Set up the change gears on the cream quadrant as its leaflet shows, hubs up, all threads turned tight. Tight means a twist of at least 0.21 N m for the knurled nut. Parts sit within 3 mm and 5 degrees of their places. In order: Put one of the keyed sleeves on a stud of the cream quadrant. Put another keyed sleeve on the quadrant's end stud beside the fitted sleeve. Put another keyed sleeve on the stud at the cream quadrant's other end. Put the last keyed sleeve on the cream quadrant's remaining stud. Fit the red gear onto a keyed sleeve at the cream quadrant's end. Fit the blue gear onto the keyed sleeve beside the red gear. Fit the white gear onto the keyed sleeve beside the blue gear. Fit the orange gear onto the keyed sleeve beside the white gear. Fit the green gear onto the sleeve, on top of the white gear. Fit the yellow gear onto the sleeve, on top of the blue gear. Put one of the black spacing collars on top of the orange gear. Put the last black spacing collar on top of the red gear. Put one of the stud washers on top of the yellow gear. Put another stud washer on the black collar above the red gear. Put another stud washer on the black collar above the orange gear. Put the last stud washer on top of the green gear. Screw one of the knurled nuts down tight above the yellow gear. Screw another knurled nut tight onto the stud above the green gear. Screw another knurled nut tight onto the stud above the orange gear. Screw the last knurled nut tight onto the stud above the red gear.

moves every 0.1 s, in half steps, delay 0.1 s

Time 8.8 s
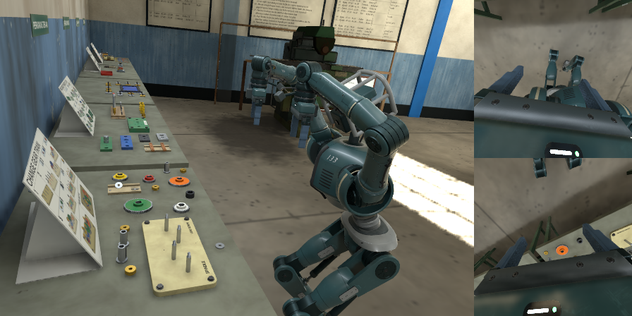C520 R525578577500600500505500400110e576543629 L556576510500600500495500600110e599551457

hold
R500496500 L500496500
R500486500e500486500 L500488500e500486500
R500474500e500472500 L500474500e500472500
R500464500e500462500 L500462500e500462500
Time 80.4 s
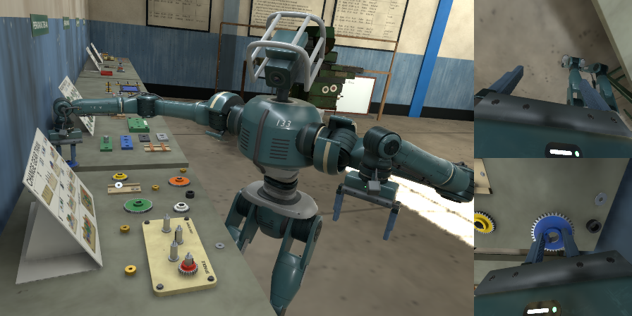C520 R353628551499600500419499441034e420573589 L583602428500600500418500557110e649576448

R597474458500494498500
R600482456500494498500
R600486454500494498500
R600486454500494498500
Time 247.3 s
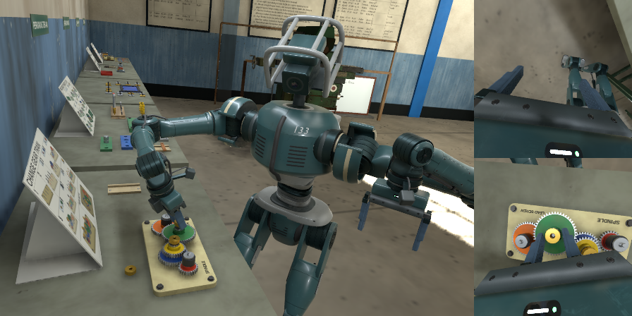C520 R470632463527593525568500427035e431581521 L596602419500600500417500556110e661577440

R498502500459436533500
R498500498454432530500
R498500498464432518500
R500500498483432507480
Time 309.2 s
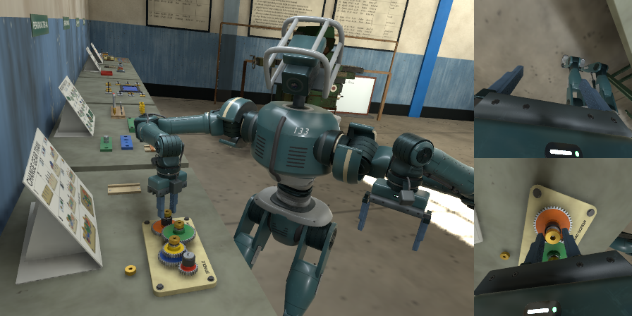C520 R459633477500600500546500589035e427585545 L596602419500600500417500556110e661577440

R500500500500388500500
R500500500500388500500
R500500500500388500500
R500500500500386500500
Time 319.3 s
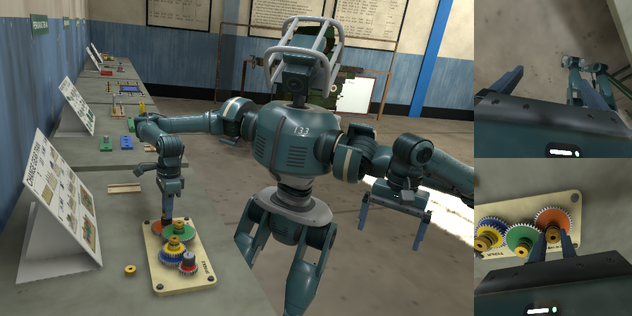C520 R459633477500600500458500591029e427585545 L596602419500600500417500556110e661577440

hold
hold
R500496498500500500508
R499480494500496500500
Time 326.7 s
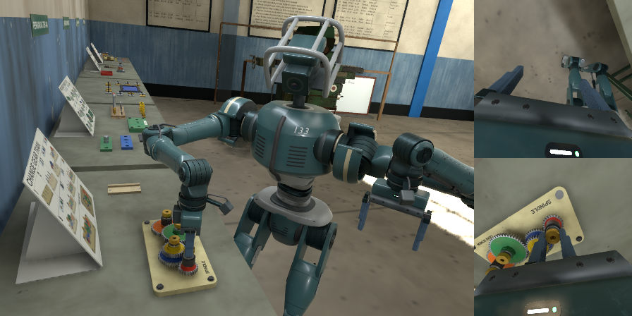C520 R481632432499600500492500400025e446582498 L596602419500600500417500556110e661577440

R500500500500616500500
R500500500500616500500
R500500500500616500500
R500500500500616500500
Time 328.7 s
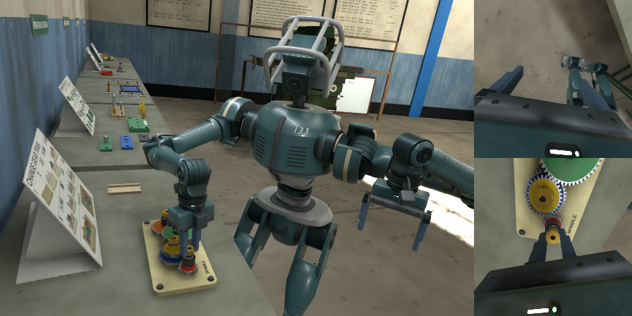C520 R482632432501600498571501570025e447591499 L596602419500600500417500556110e661577440

hold
R500500500500500500500
hold
hold
hold
R500500500500500500510
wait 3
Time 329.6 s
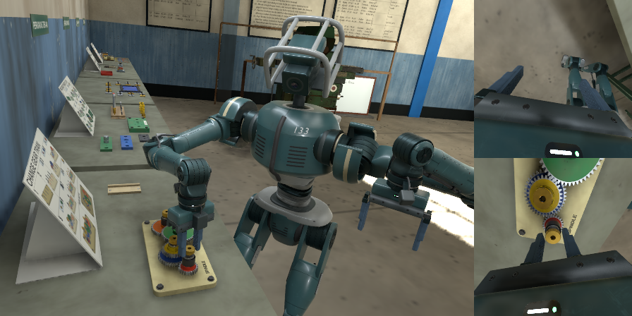C520 R482632432501600498571501570035e447591499 L596602419500600500417500556110e661577440

R500500500500484500500
R500500500500440500500
R498500500500402500500
R500500500500390500500
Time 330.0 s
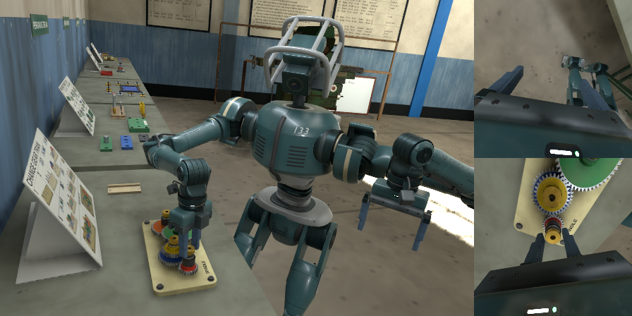C520 R482632432501600498537501593035e447590499 L596602419500600500417500556110e661577440

R500500500500390500500
R500500500500388500500
R500500500500386502500
R500500500500388502500
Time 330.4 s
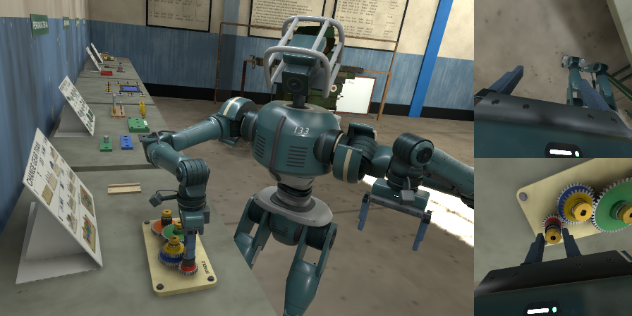C520 R481632432501600500454501589035e446587499 L596602419500600500417500556110e661577440

R500500500500388500500
R500500500500388500500
R500498500498388500500
R500500500500386500500
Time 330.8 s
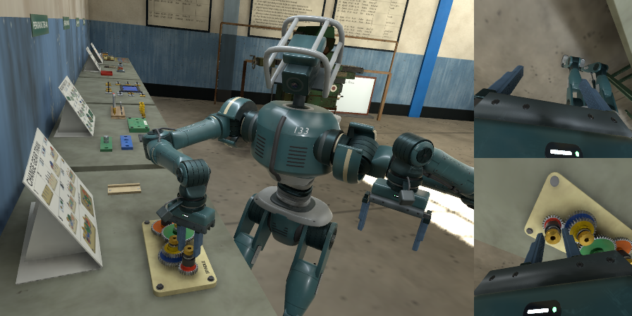C520 R482632432501600500406501534035e446585498 L596602419500600500417500556110e661577440

R500500502500386500500
R500500500500388500500
R498500500500388500500
R500500500500388500500
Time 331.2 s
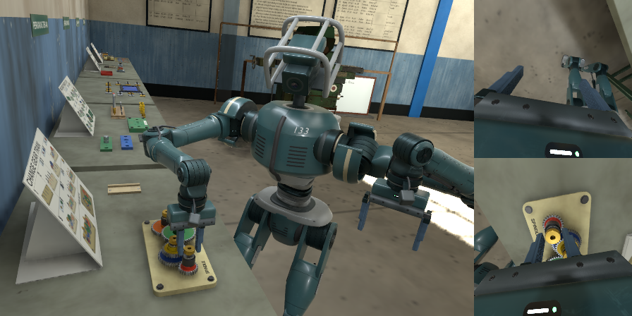C520 R481632432500600500413500451035e446583498 L596602419500600500417500556110e661577440

R500500500500388500500
R500500500500388500500
R500500500500388500500
R500500500500388500500
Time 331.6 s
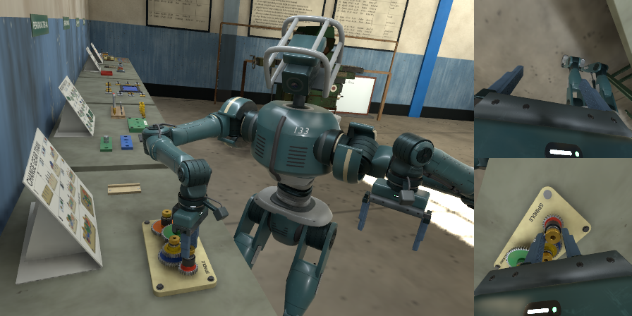C520 R481632432499600500491500400035e445581498 L596602419500600500417500556110e661577440

R500500500500388500500
R500500500500388500500
R500500500500406500480
R500500500500448500500
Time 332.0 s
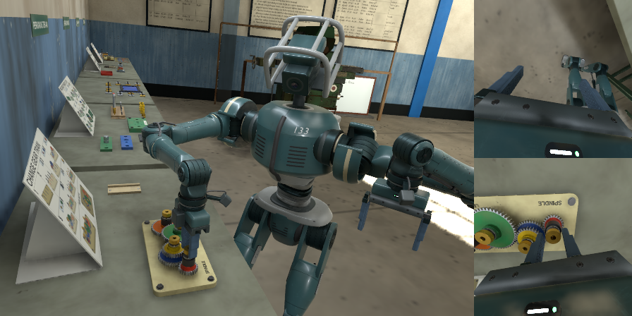C520 R481632432499600499559500419035e445580499 L596602419500600500417500556110e661577440

hold
hold
hold
hold
R500500500502518500500
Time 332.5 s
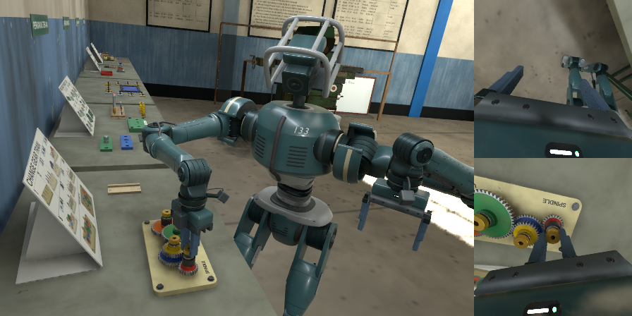C520 R481632432500600499570499428025e445580499 L596602419500600500417500556110e661577440

R500500500502562500500
R500500500500598500500
R500500500500608500500
R500500500500610500500
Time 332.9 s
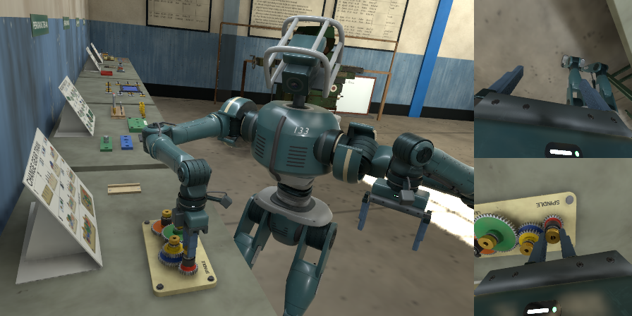C520 R481632432500600500524500403025e445581498 L596602419500600500417500556110e661577440

R500500500500612500500
R500500500500602500500
R500500500500572500500
R500500500500546500500
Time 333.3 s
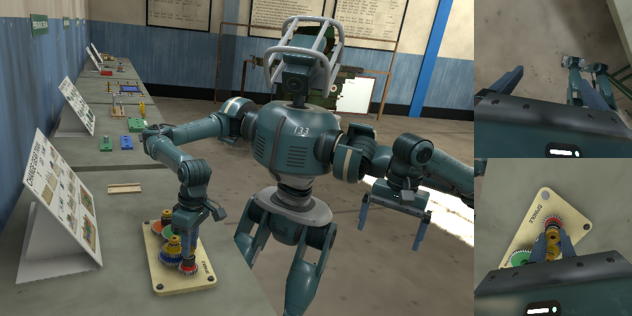C520 R481632432500600500449500414025e446582498 L596602419500600500417500556110e661577440

R500500500500538500500
R500500500500538500500
R500500500500538500500
R500500500500548500500
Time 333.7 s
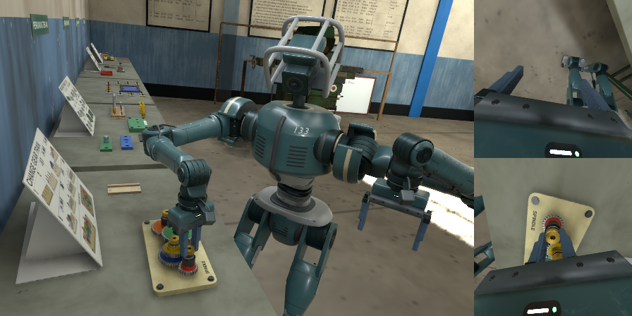C520 R481632432500600500426500433025e446582498 L596602419500600500417500556110e661577440

R500500500500576500500
R500500500500602500500
R500500500498610500500
R500500500498612500500
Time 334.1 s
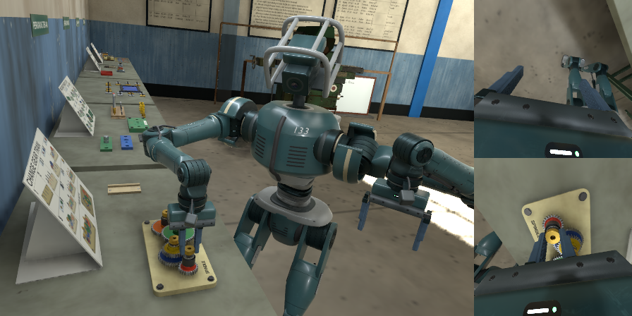C520 R482632432500600500402500479025e446583498 L596602419500600500417500556110e661577440

R500500498500614500500e502516502
R500500498500614500500
R500500498498614500500
R500500500498610500500
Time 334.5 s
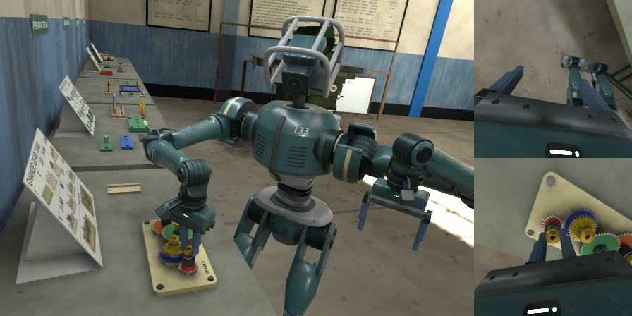C520 R482632432500600500427500569025e446587499 L596602419500600500417500556110e661577440

R498500500500612500500
R498500500500612500500
R498500500498612500500
R498500500500614500500
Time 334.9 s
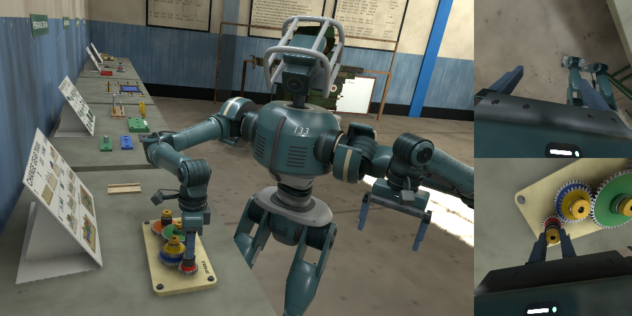C520 R482632432500600500503500600025e447589499 L596602419500600500417500556110e661577440

R498500500500612500500
R498500500498594500500
R498500500500552500500
hold
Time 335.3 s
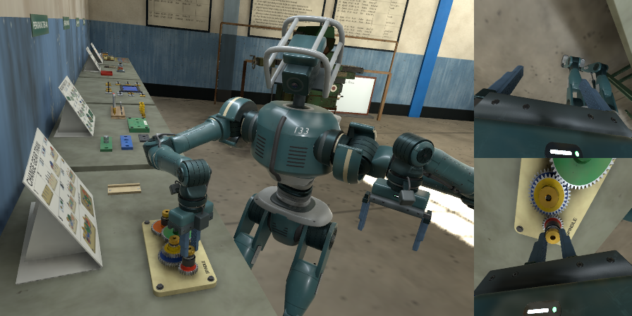C520 R482632432500600499570500571025e447591499 L596602419500600500417500556110e661577440

hold
R498500500500500500510
hold
hold
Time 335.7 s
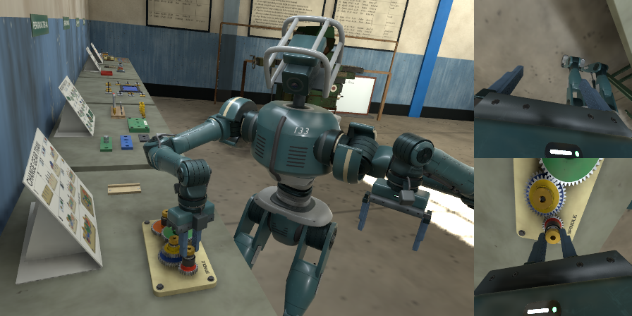C520 R481632432500600499572500569035e447591499 L596602419500600500417500556110e661577440

hold
R502500500500496500500
R502500500500460500500
R502500500500416500500
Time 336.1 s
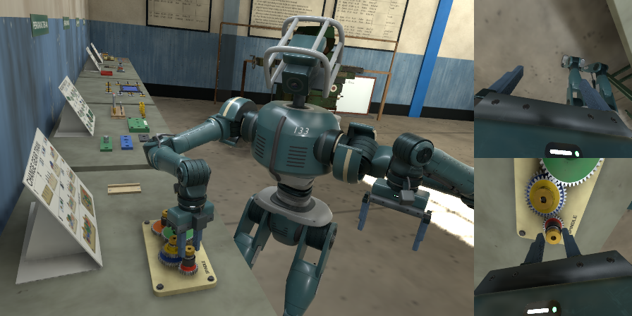C520 R481632432500600499568500573035e447590499 L596602419500600500417500556110e661577440

R500500500500394500500
R498500500500390500500
R500500500500388500500
R500500500500388500500
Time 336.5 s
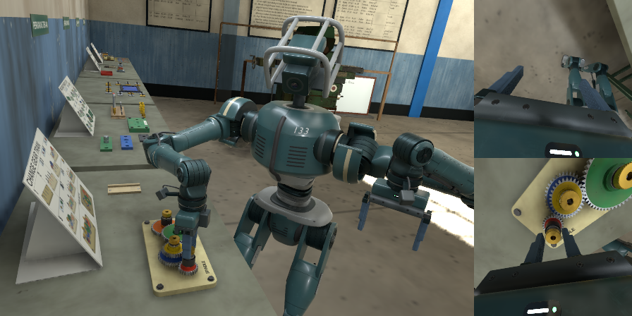C520 R481632432501600499506501600035e447588499 L596602419500600500417500556110e661577440

R500498500500388500500
R500498500500388500500
R500500500500386500500
R500500500498388500500
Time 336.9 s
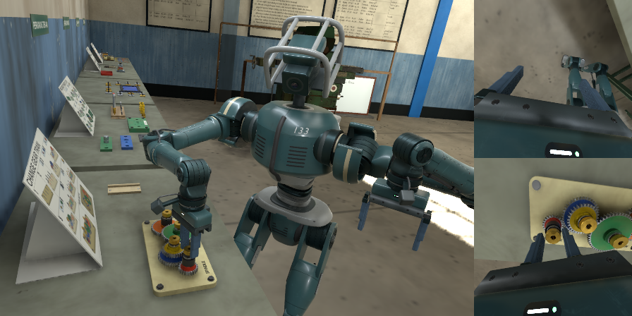C520 R482632432501600500429500570035e446586498 L596602419500600500417500556110e661577440

R500500500498388500500
R500500500500388500500
R500500500500390500500
R500500500500388500500
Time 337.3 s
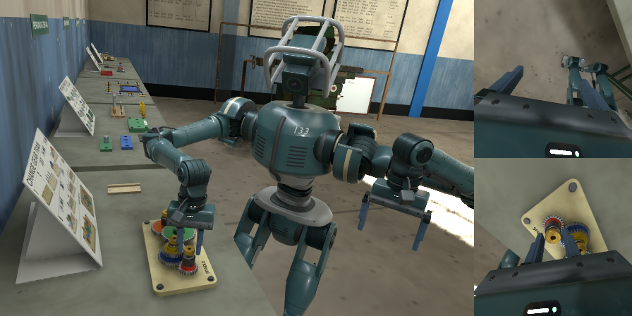C520 R482632432500600500400500492035e446584499 L596602419500600500417500556110e661577440

R500500500500388500500
R500500500500386500500
R500500500500388500500
R500500500500388500500
